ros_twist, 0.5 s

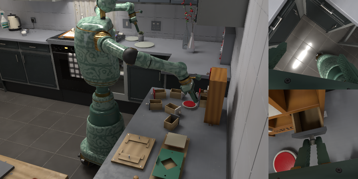R 591 -541 124, 47 -20 -86, -41 -91 -1, 14. L 330 438 327, 34 -1 -94, -1 -100 1, 110. Base. Camera 162 -1693 807, 5 89 -46, 100 -7 -2

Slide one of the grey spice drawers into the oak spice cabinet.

right_twist: {linear: {x: 0.062, y: -0.026, z: 0.001}, angular: {x: 0.00, y: 0.03, z: 0.00}}
right_gripper: {position: 0.000}
left_twist: {linear: {x: 0.000, y: 0.000, z: 0.000}, angular: {x: 0.00, y: 0.00, z: 0.00}}
left_gripper: {position: 0.110}
cmd_vel: {linear: {x: 0.000, y: 0.000}, angular: {z: 0.000}}
